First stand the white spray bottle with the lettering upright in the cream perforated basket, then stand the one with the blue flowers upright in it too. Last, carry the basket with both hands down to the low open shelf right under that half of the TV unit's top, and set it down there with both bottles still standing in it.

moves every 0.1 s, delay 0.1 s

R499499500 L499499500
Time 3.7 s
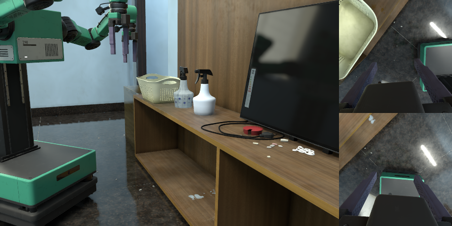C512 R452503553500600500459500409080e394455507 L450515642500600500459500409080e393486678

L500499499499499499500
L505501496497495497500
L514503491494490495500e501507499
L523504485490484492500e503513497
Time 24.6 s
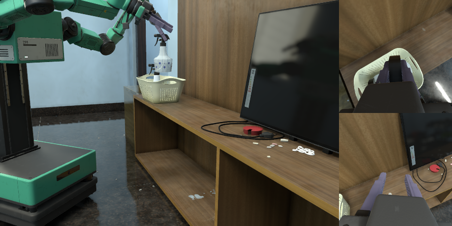C512 R502480564586550512497527404040e395458508 L496488669554584495491500400021e413492667

R498498498 L499498499
R497497498
L499497499
hold
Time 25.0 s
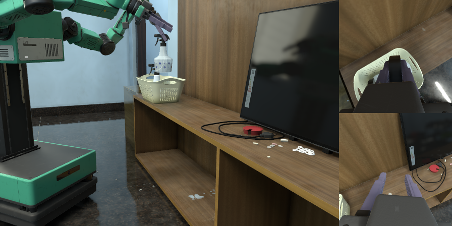C512 R502479563586550512497527404040e395458507 L496488669554584495491500400021e414492667

R499499500
hold
R499502500 L498500500
R498506500e501508501 L498505499e500506501
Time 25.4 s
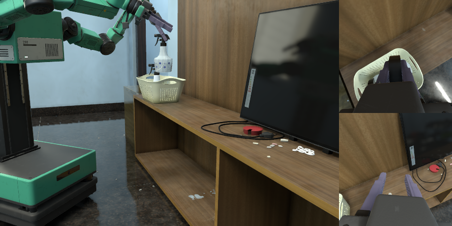C512 R502480563586550512497527404040e395458507 L496488669554584495491500400021e414492667

R498513499e500515501 L499512499e500512501
R499518499e500520501 L499518499e500518501
R499522499e501523501 L499521500e500522500
R498525500e501525500 L498524500e500525499
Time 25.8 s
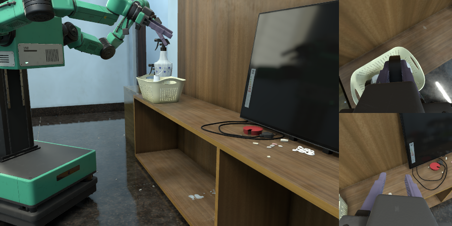C512 R502487563586550512497527404040e395464507 L496496669554584495491500400021e413498667

R499523500e501523501 L498521499e500522499
R499518499e501520501 L498517499e500518500
R498515499e500518501 L498514500e501515501
R498519499e500520501 L498517499e501519500
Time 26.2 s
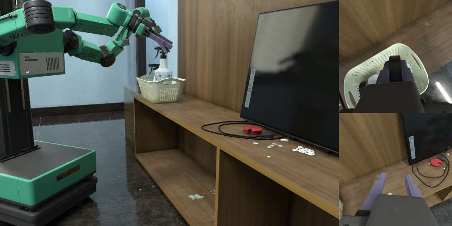C512 R502497563586550512497527404040e395473507 L496506669554584495491500400021e413508667

R499521500e501522501 L499519499e500520500
R499518500e501520501 L499518499e500518500
R499515500e500518501 L498515500e500516500
R498515499e500517501 L498513500e501515501
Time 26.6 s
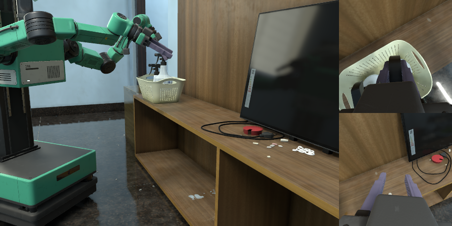C512 R502505563586550512497527404040e395482507 L496514669554584495491500400021e413517667

R499517499e500519501 L499516500e501517501
R499518499e500520501 L499517499e500519500
R499518500e500520501 L498517499e500518500
R499517500e500519501 L498516500e500517500
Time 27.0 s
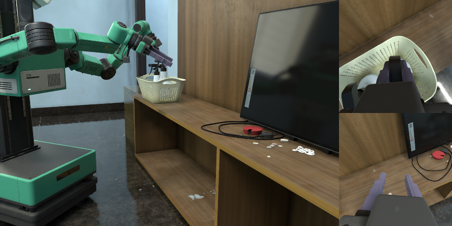C512 R502513563586550512497527404040e395490507 L496522669554584495491500400021e413525667

R499516500e500518501 L499515500e501516501
R499512499e500517502 L499511499e501512502
R498506499e500511502 L498504499e501507502
L498500500
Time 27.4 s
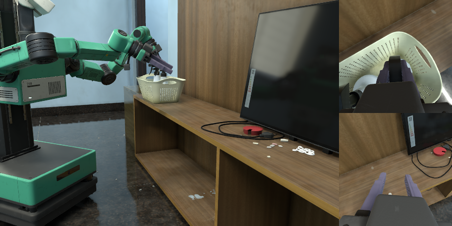C512 R502520563586550512497527404040e395498507 L496529669554584495491500400021e413532667

R499499500
hold
hold
hold
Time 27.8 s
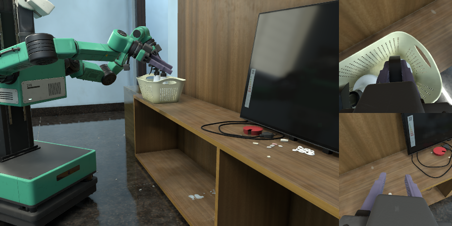C512 R502520563586550512497527404040e395499507 L496529669554584495491500400021e413533667

L499501500500500500523
hold
hold
hold
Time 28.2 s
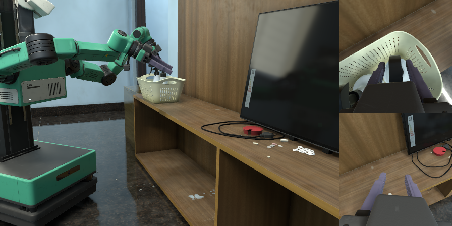C512 R502520563586550512497527404040e395499507 L496529669554584495491500400044e413533667

L499493500500499499500
L497483500500498496500
L494471501500496493500
L492460504500494489500
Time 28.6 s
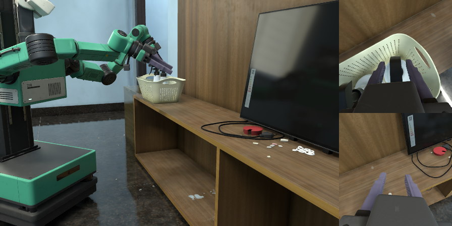C512 R502520563586550512497527404040e395499507 L495524669557582496493500400044e414532668

L489461513499493487500
L485473525497491488500
L481487536495489489500
L479495544494488489500
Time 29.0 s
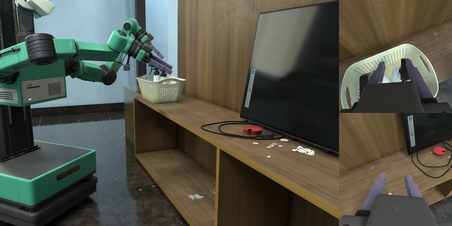C512 R502520563586550512497527404040e395499507 L490511677571570502505497400044e414533667

L478498547495488489500
L478500548495488489500
L479502546495488490500
L480505543495489493500
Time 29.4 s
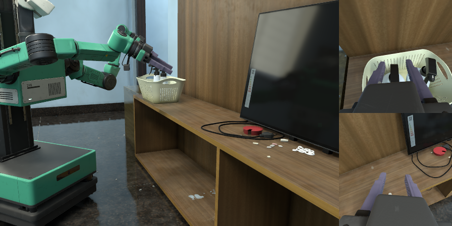C512 R502520563586550512498527404040e395499507 L481510698581558509521486403044e413541664

L480510540494491498500
L480518539492493503500
L482521534492495506500
L486518525494497507500
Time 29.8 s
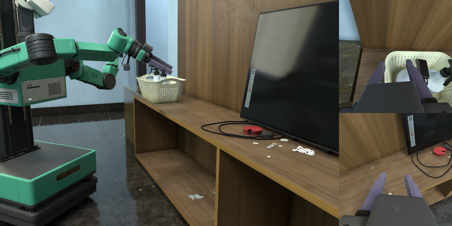C512 R502520563586550512498527404040e395499507 L472516715581558512532475409044e413541665

L491511515496498505500
L495504506
hold
L500499500
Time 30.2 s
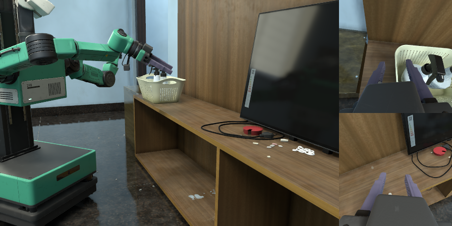C512 R502520563586550512497527404040e395499507 L469521721577563511535472411044e411538667

L500499500
L501502500500500500482
L504508499500500501500
L509516498499500502500
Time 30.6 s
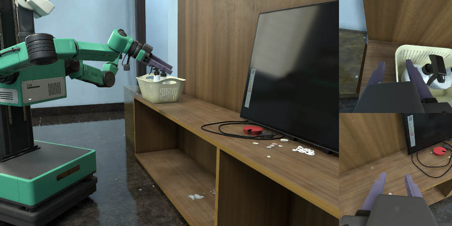C512 R502520563586550512497527404040e395499507 L470522721577563511535472411038e411539667

L513524497499501502500
L516529497499501502500
L517531497499501503500
L516530497499501503500e497511496
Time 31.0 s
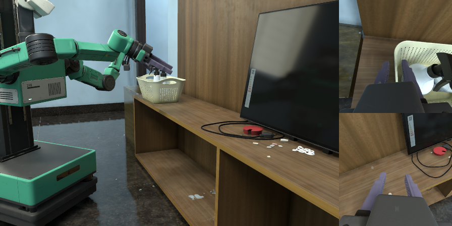C512 R502520563586550512497527404040e395499507 L476533720574566509535472411026e412543664

L515527497499501502500
L512521498499500502500
L507513499
L503506499
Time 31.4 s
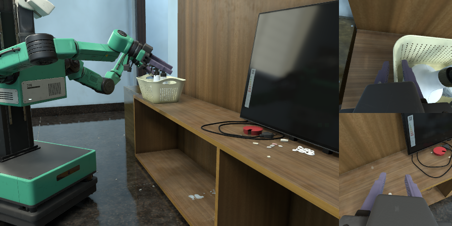C512 R502520563586550512497527404040e395499507 L483544719572569507536472411026e411547663

L501502499
hold
hold
L499498500
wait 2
L499498501
hold
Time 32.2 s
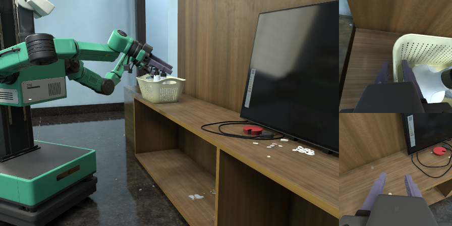C512 R502520563586550512497527404040e395499507 L483546719572569507536472411026e411548662

hold
hold
R499499500500500500496 L500499499500500500474
hold
hold
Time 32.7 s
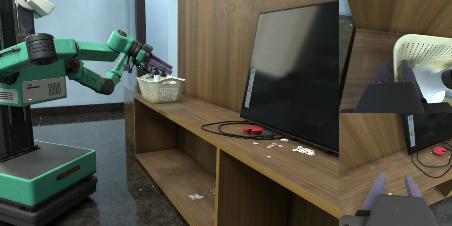C512 R502520563586550512497527404037e395499507 L483545719572569507536472411026e411547662

L499498500
hold
hold
L500498498
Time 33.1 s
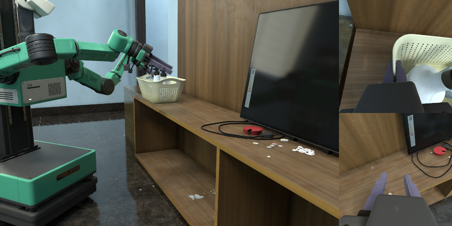C512 R502520563586550512497527404036e395499507 L483545719572569508536473411002e411547662

L503498493500501500500
R499499499 L507498486500502500500
L511499480499503500500
L513499475499504500500
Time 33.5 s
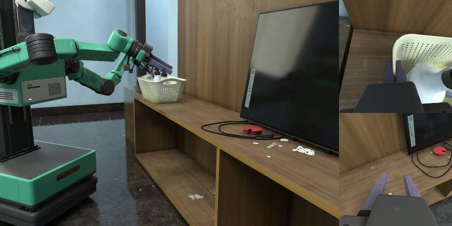C512 R502520563586550512497527404036e395499507 L485545716572569507535473410003e411548661

L514498473499505500500
L515498472499505500500
L515498472499505500500
L514498472499505500500
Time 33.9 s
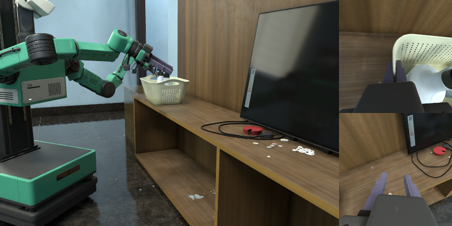C512 R502520563586550512497527404036e395499507 L492545705572569503529473408003e413550658

L514498472499504500500
L514498472499504500500
L514498472499505500500
L514499472499505500500
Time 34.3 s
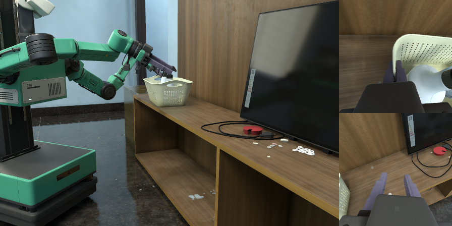C512 R502520563586550512497527404036e395499507 L498545693572569499524473407003e414552655

L514498472499505500500
L515498472499505500500
L515498472499505500500
L514498472499504500500
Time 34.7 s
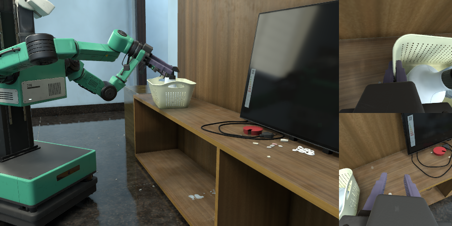C512 R502520563586550512497527404036e395499507 L505545681572569494517473405003e416553653

L514498472499504500500
L514498472499505500500
L514498472499505500500
L514498471499505500500
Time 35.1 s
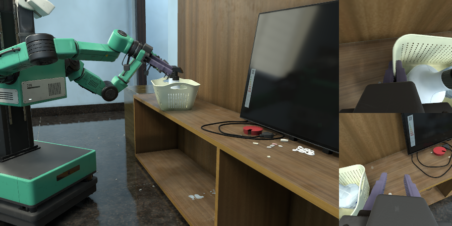C512 R502520563586550512497527404036e395499507 L512545669571569489512473404003e419552651

L514498471499505500500
L514498471499505500500
L514498471499504500500
R501502501 L514498472499504500500
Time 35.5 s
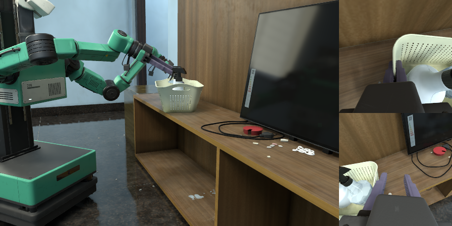C512 R502520563586550512497527404036e395499507 L519545656570569485505473404003e422551648

R504508502 L514498472499505500500
R508515504 L511498475499504500500
R513523506 L508498481499503500500
R516528508 L505498487
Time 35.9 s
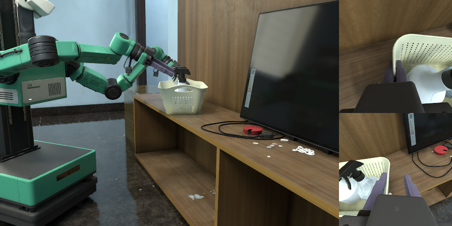C512 R504524564586550512497527404036e396501509 L525545644570569481500473404003e426549645

R516530509500499500500 L503498491499502500500
R516529508 L502498494
R515527507e504517521
R511521506e503514519
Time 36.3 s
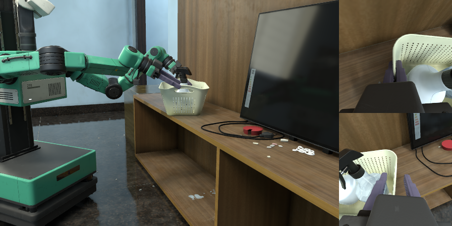C512 R512537568585551512498527404036e400509518 L527545640569569479497473404003e427548643

R506513504e502510514
R503506502e500504508
Re500502503
hold
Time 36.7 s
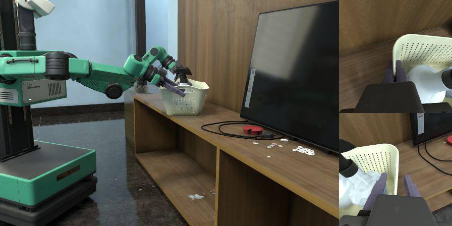C512 R516544570585550513498527404036e400513524 L527545640569569479497473404003e427548643

hold
R499499500500500499464
hold
hold
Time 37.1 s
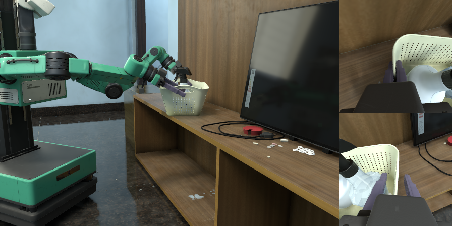C512 R516544570586550513498527404036e400513524 L527545640569569479497473404003e427548643

hold
R498497499501499500500 L499497500
R498490498 L498490498
R496482496 L496482496
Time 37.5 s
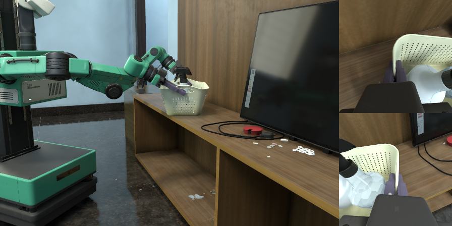C512 R516544570586550512497527404003e401513524 L527545640569569479497473404003e427548643

R488481488501499500500 L489482488
R480487478 L482487478499501500500
R473493469501500500500 L476493468
R468496463e483494448 L472497463499501500500
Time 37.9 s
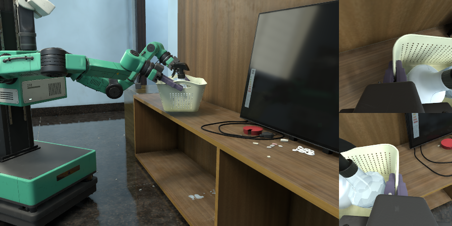C512 R511539565586550511497527404003e399510515 L523540635569569479498473404003e428548642

R466497460e477495448 L469498460499502500500
R465498460501500500500e473496452 L468499459
R465499459e470498456 L468499459
R465498460e467500459 L468499459499502500500e493512491
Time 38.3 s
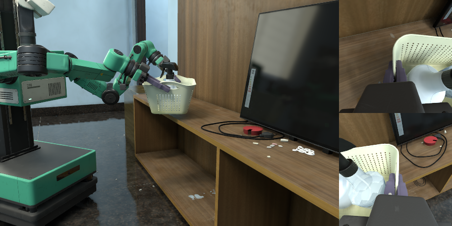C512 R497538548586550510496527404003e390507493 L510539618569569478496473404003e424555638

R465498460501500500500e464501463 L468499459
R465498460e461502466 L468499459
R465498460501500500500e458501470 L468499459499502500500
R466498461 L469499461
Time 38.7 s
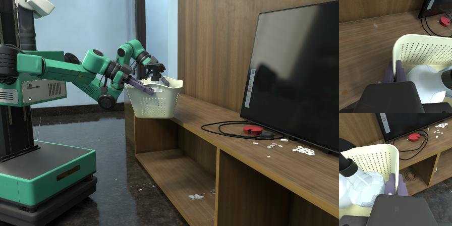C512 R483538530586550509494527404003e374508477 L497539600568569477495473404003e422560633

R469499465501500500500 L472499464
R474498469 L476498469
R480498477 L482499477499501500500
R486499485 L488499485
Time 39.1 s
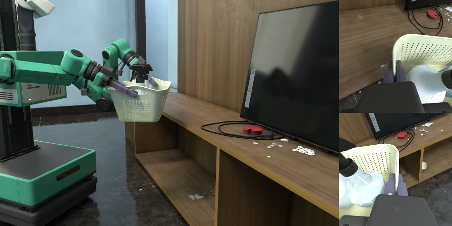C512 R469538515586550508493527404003e357509468 L485539584568569476493473404003e422561627

R491499491 L492499491
R494499494501499500500 L495499495e501499501
L497499498e500499503
R498498500 L499499500e499500502
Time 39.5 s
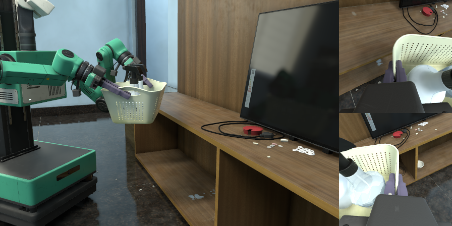C512 R465538510586550507492527404003e351510466 L481539579568569475492473404003e423561626

hold
hold
hold
R499501501 L500501501
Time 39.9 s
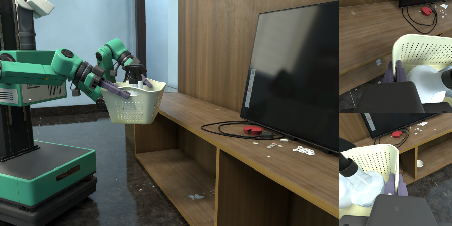C512 R465538509586550507492527404003e350510466 L480539579568569475492473404003e422561626

R499506501e499506500 L500506501499500500500e500508500
R500512501e499512500 L500512501e501514499
R500517501e499518500 L500517501e501519499
R499520500e499522500 L499520501e499522500
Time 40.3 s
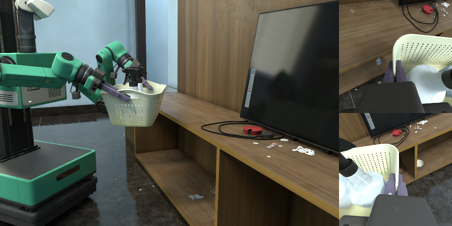C512 R465542509586550507492527404003e350513466 L480543579568569475492473404003e422564626

R499524501e499524499 L499524501e497525501
R499525500e499524500 L500525501e496525501
R499523501e499524500 L500523501e497523501
R499519501e499521500 L500519501e499521500
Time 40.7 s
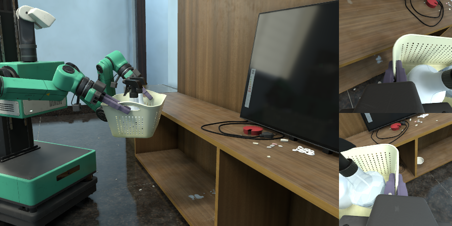C512 R465552509586550507492527404003e350523466 L480553579568569475492473404003e421575627

R500518501e499520500 L500518501e500520499
R500519500e499521500 L500519501e499521500
R499518500e499520500 L499519501e500521500
R499518500e499521500 L499519501e500521499
